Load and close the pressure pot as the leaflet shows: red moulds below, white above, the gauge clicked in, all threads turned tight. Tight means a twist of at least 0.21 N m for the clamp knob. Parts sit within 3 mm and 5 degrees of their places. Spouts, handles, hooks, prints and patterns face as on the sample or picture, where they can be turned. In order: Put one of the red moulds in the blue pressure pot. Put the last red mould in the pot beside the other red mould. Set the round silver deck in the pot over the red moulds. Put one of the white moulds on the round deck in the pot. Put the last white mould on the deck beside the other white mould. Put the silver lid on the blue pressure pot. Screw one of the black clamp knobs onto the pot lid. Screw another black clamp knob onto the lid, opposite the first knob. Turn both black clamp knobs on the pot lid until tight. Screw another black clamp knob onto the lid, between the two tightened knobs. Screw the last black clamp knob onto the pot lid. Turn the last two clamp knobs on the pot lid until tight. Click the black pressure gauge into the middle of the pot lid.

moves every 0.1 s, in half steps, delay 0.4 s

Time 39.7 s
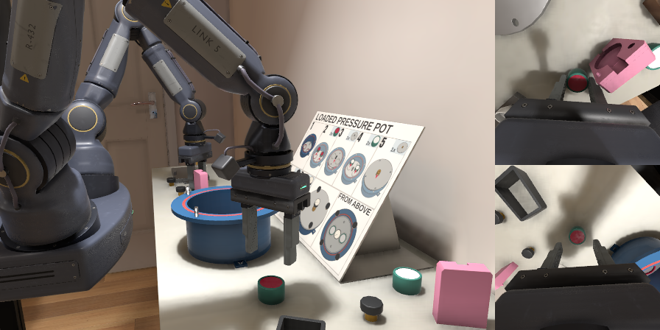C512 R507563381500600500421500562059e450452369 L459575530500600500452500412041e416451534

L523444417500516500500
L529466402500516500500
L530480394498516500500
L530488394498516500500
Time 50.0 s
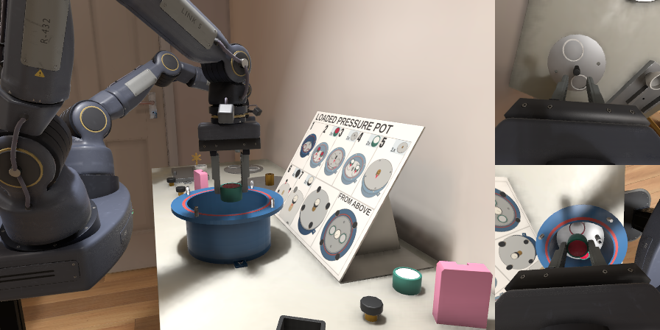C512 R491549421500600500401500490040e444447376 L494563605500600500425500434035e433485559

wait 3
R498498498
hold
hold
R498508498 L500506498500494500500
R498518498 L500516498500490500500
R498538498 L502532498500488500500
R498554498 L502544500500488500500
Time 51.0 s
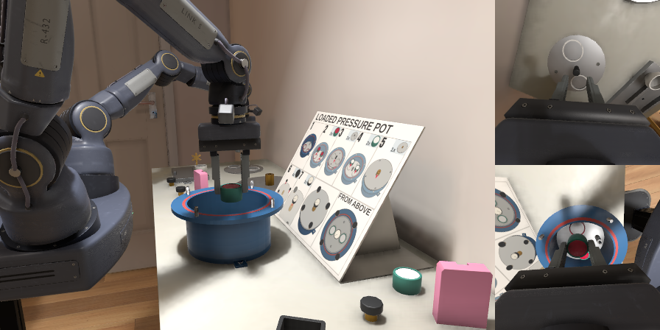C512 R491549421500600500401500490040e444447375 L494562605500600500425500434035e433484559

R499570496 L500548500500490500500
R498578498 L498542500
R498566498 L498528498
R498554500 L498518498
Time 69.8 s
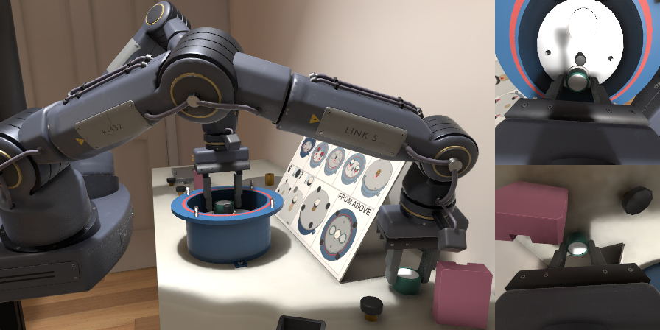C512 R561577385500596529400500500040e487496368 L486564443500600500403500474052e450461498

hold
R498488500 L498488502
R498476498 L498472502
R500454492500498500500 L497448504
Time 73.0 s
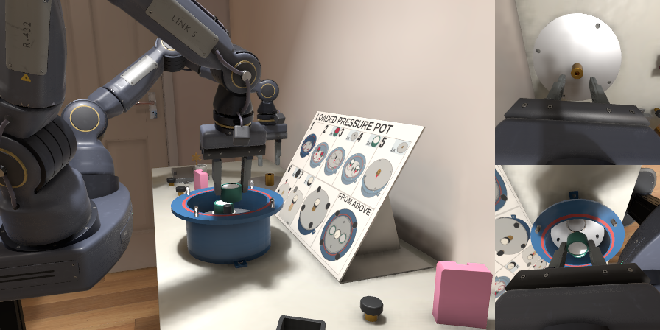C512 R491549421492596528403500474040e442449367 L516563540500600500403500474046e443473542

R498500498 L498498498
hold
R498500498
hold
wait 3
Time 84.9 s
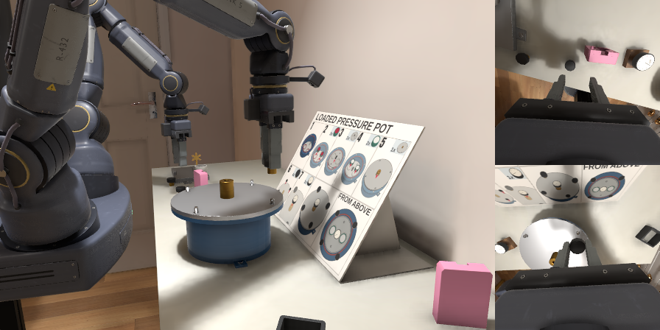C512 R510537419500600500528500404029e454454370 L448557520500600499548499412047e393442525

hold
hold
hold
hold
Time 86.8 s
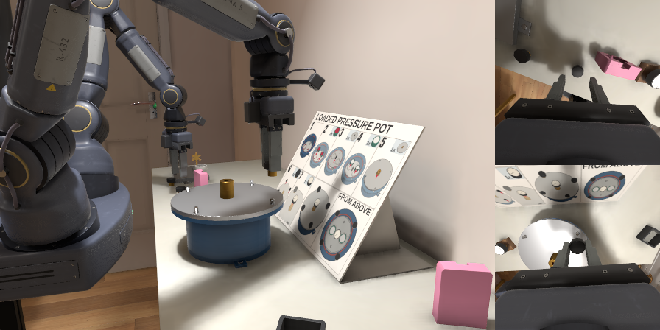C512 R510538419500600500528500404029e455454370 L447565523500600500558500419047e401443526

R498520500 L498518500
R498514500 L498508500
R498512500
hold
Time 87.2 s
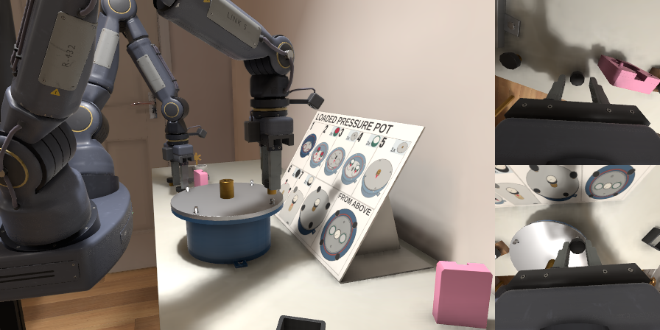C512 R510547419500600500528500404029e458457369 L447575523500600500558500419047e412446528

hold
hold
L500498500500500500473
hold
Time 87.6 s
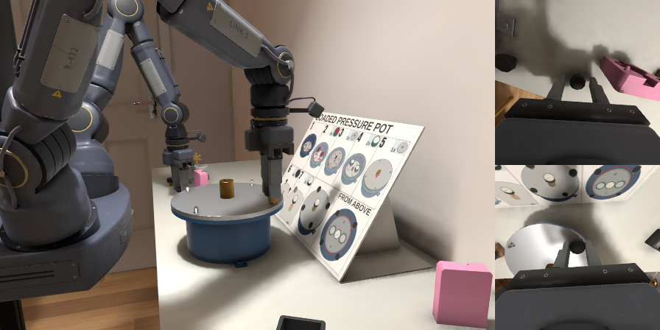C512 R510550419500600500528500404029e460458369 L447577523500600500558500419047e415447528

hold
hold
hold
hold
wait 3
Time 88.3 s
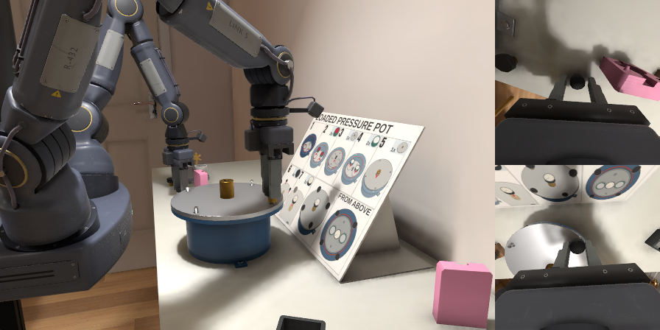C512 R510550419501600500528500404029e460458369 L447577523500600500558500419034e415447528

hold
L498488500500498500500
L498474498500494500500
L498448498500480500500
L498428498500468500500
L500408490500462500500
L505398476500462500500
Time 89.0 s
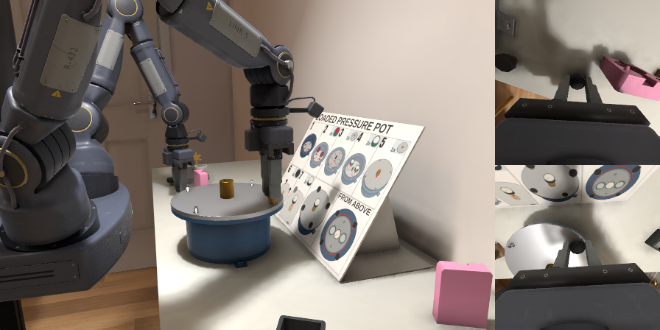C512 R510550419501600500528500404029e460458369 L447577523500600500559500419029e414447528

L510402453500462500500
L516416432500462500500
L520440412500462502500
L523458399500460502500
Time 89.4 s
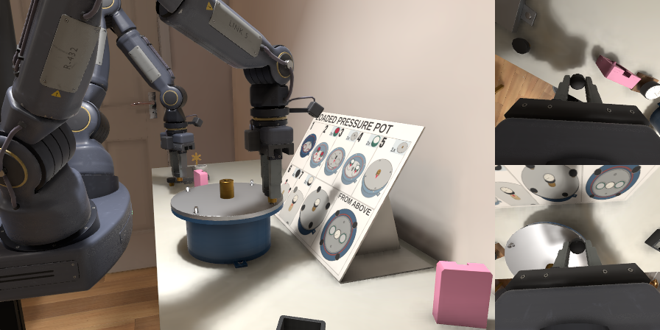C512 R510550419501600500528500404029e460458369 L447563522500600500573500432029e398443525

L524476393500462500500
L525484389498462500500
L525486387498460500500
L525488391498462500500
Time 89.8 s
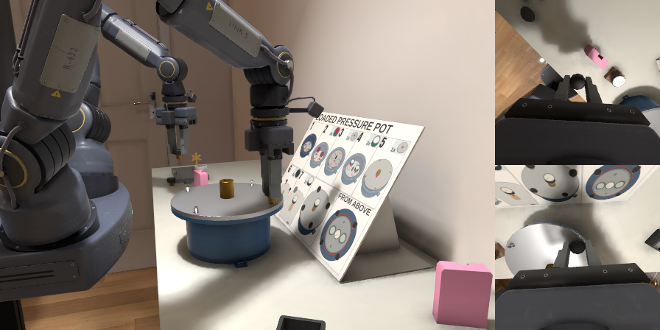C512 R510550419501600500528500404029e460458369 L450545510500600500589500455029e388442524

L525488389498462500500
L525488387500460500500
L525488389500460498500
L524488393498460498500
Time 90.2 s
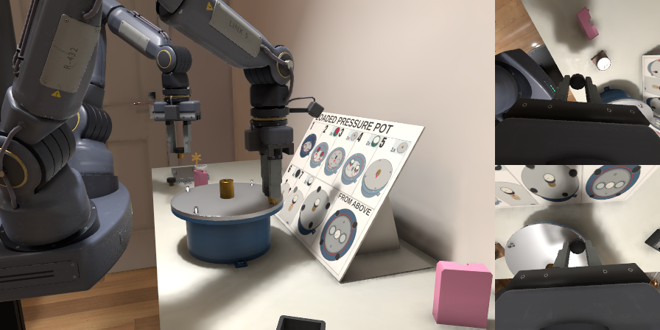C512 R510550419501600500528500404029e460458369 L456541487500600500598500481029e399441521

L522488402498460500500
L519490420498462500500
L514492442498462500500e526508463
L507494465500464498500
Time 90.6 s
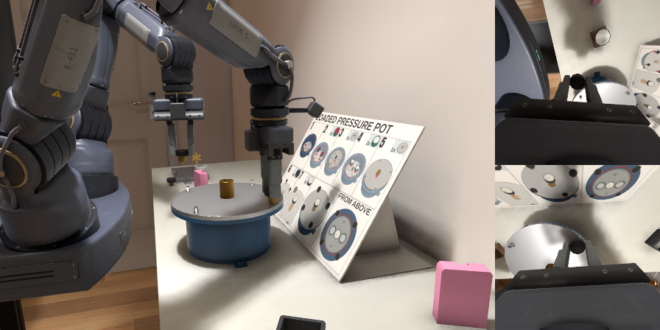C512 R510550419501600500528500404029e460458369 L461539464500600501600500509029e412441510

L503496484500476500500
hold
hold
hold
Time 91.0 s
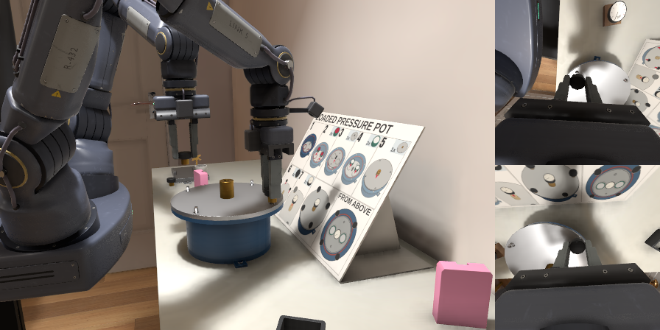C512 R510550419501600500528500404029e460458369 L466537446500600500593500536029e420442499

hold
hold
L498500502
hold
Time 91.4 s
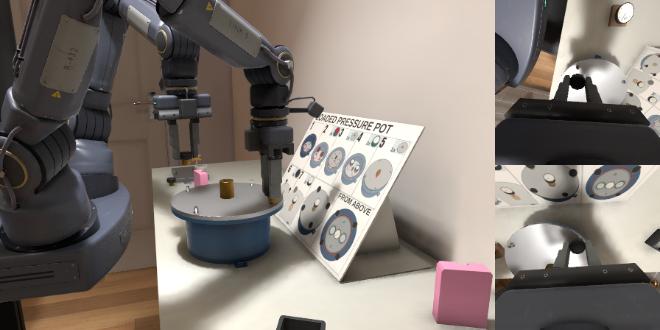C512 R510550419501600500528500404029e459458369 L466536444500600500589500546029e421443497

L497500504
hold
L498498502
hold
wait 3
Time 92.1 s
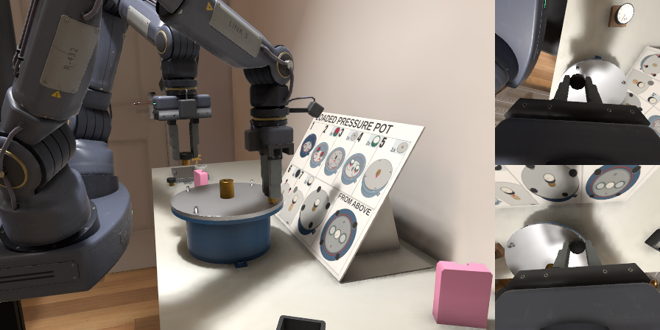C512 R510550419501600500528500404029e459458369 L466537445500600500589500546029e420443497

hold
L498508500
L498518500
L498532502
L500544502e507502475
L500544502e503502466
L498534500e501500467
L498526500e501502476
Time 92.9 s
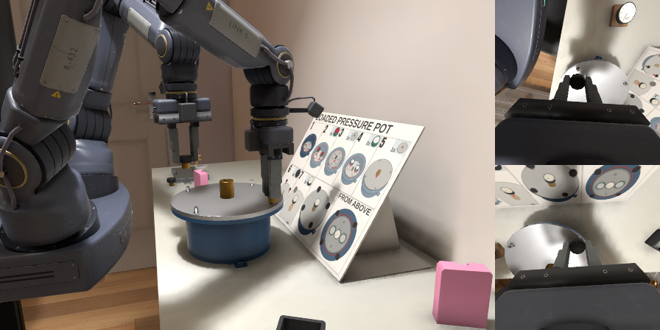C512 R510550419501600500528500404029e459458369 L466539444500600500589500546029e421443497

L498520500e500502482
L498514502e499502485
L498512502e499500487
hold
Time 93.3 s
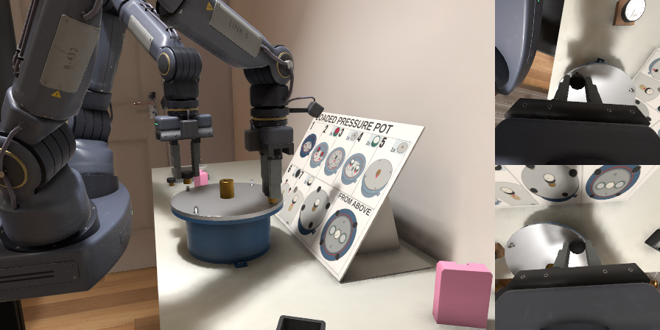C512 R510550419501600500528500404029e459458369 L466548445500600500589500546029e422443491

hold
R498504500500546502500 L498506500500546500500
R498504500500592502500 L498506500500592500500
R498504500500614500500 L498506500500614500500
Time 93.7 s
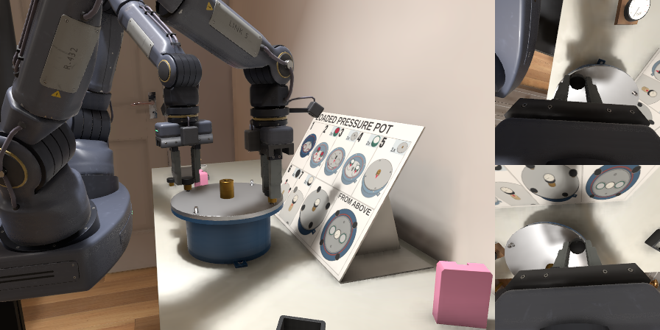C512 R510550419501600500528500404029e459458369 L466550445500600500589500546029e422443488

R498504500500620500500 L498504500500620500500
R498504500500620500500 L498504500500620500500
R498504498500618500500 L498504500500618500500
R498504498500620500500 L498504500500620500500
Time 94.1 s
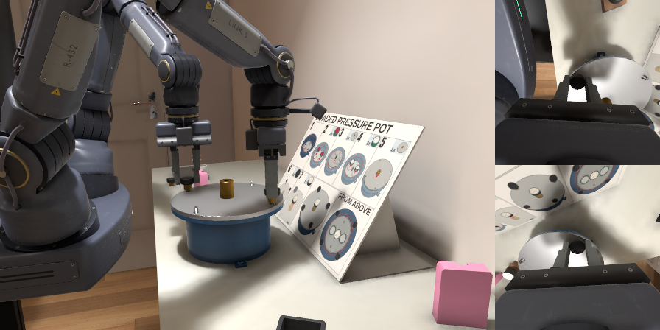C512 R510550419500600500488500401029e459457371 L466550445500600500600500507029e423444489

R496504497500618500500 L498504500500616500500e530516531
R496504497500618500500 L498504502500618500500
R496504497500620500500 L498504502500620500500
R496502497500620500500 L498504502500620500500
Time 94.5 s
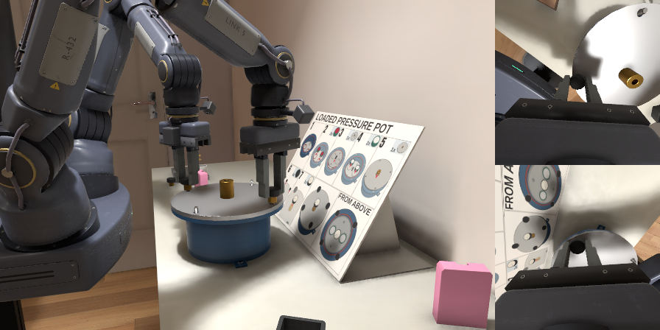C512 R510550419500600500418500443029e457454375 L466550445500600500572500430029e428446495

R495502497500618500500 L498504500500618500500
R495502497500616500500 L498504500500616500500
R495502497500616502500 L498502502500616500500
R495502497500618502500 L498502502500616500500e531526527
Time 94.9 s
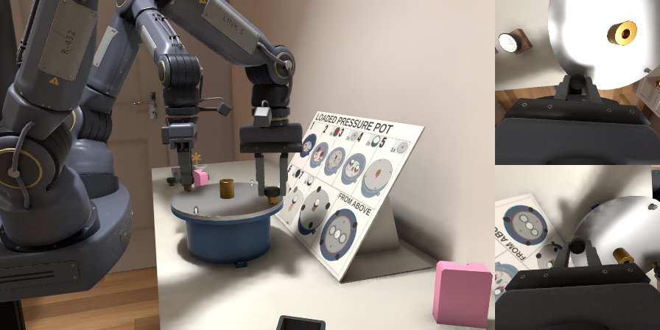C512 R511550419500600500403500523029e456452379 L466550445500600500496500400029e433449501

R495502497500620502500 L498502502500618500500
R494502499500618502500 L498502502500620500500
R494502499500618502500 L498502502500620500500
R494502499502616502500 L498502502500616500500
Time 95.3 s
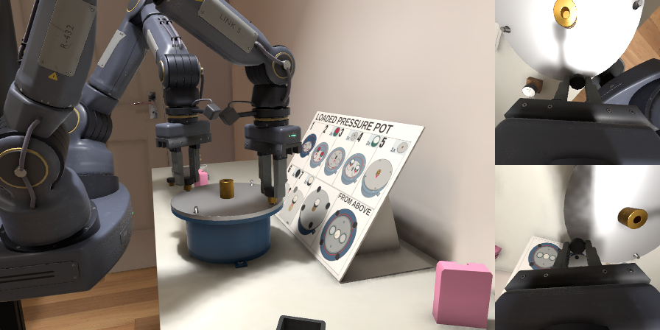C512 R511550419501600500451500587029e454450383 L466550444500600500424500436029e438452506

R494502499502618502500 L498502500500616500500e532534523
R494502501502618500500 L498502500500618498500
R496500501500618500500 L498502500500618500500
R496500501502618500500 L498502500500618500500
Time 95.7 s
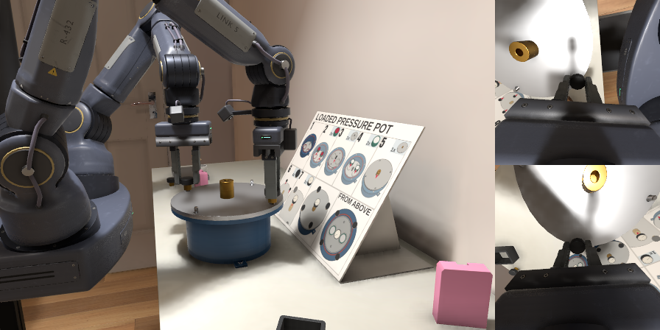C512 R511550419501600500532500595029e452448388 L466550444500600500401500514029e443457511

R496500501502618500500 L498500500500618500500e530540521
R498500502500618500500 L498500500500618500500
R498500502500618500500 L498500500500618500500
R498500502500618500500 L498500500500620500500
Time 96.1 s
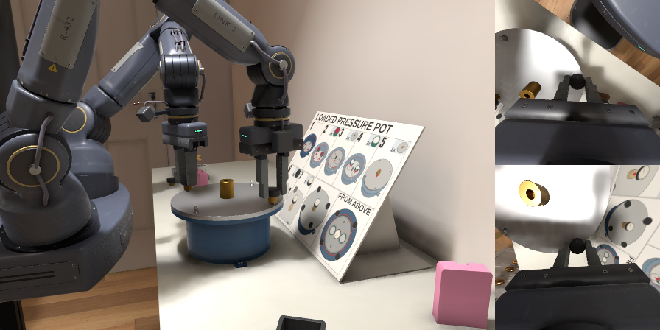C512 R511551418500600500592500539029e451447394 L466550444500600500444500583029e449463515

R500500502500610500500 L498500500500612500500e528542514
R500500502500568500500 L498500500500570500500
R500500500500528500500 L498500500500528500500
hold
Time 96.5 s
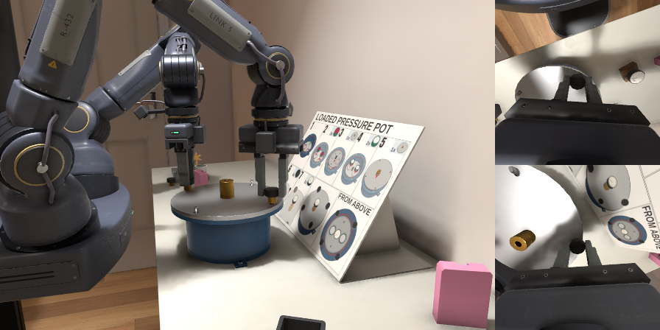C512 R510551418500600500590500457029e449446400 L466550445500600500524500597029e454471519

hold
R500500500500496498510 L498500500500498500510
R500500500500486498509 L498500500500488500509
R500500500500450500500 L498500500500452500500
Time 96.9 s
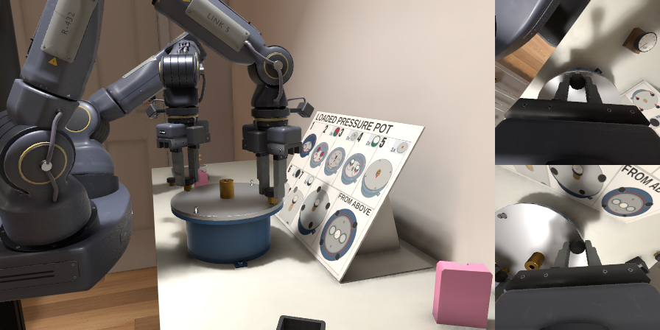C512 R510551419500600500565500424029e448446405 L466551445500600500561500579029e458476520

R500500500500412500500 L498500500500414500500
R500500500500390500500 L498500500500392500500
R498498500500384500500 L498500500500384500500e478466487
R498498502500386500500 L498500500500384500500
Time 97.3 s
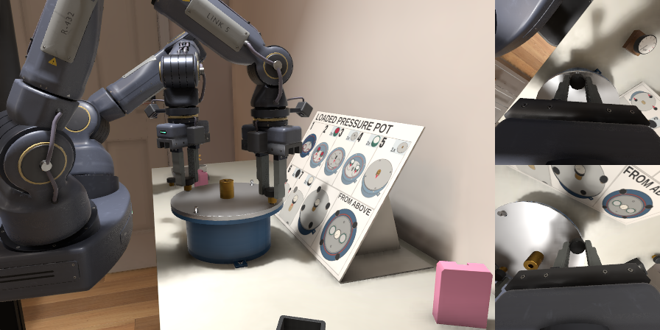C512 R510551419500600500570500429029e448446404 L466551445500600500556500583029e458476520

R498498502500384500500 L498500502500384500500
R498498500500382500500 L498498502500382500500
R498498500500382500500 L498498502500384500500e475470483
R498498500502382500500 L500498500500382500500
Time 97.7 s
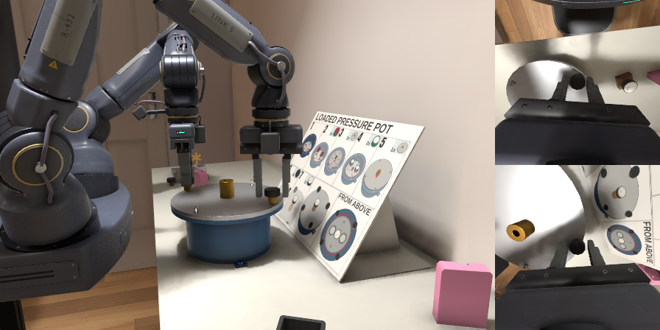C512 R511551419500600500600500497038e450446399 L466551444500600500483500599038e453469518

R498498502500386500500 L500500500500386500500
R498498500500386500500 L498498500500384500500
R498500502500384500500 L496498501500384500500e478478479
R500500500500384500500 L498498502500384500500
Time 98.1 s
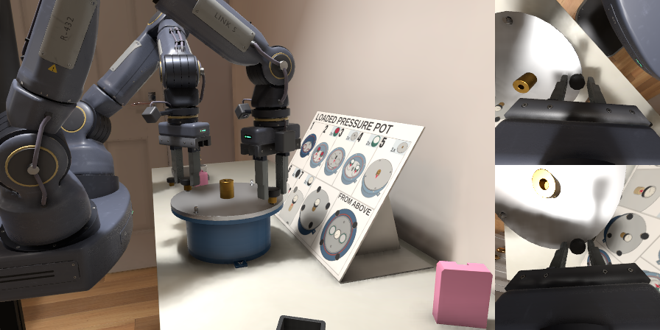C512 R511551419500600500568500573038e452447392 L466551445500600500415500553038e448461514

R500500502500382500500 L498500502500382500500
R498498502500384500500 L498500500500384500500
R496498499500384500500 L498500500500386500500
R498498500500384500500 L500498500500386500500
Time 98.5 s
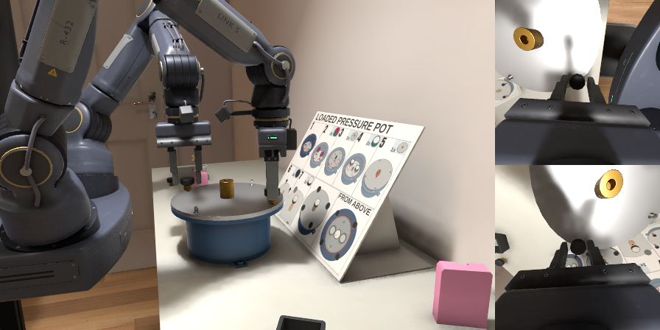C512 R511551419500600500492500600038e453449387 L466551444500600500404500473038e442456510

R498500502500384500500 L498498500500384500500
R498500502500384498500 L498498502500384500500
R498498500500386498500 L498500502500384500500e480488479
R498498500500386500500 L498500502500386500500
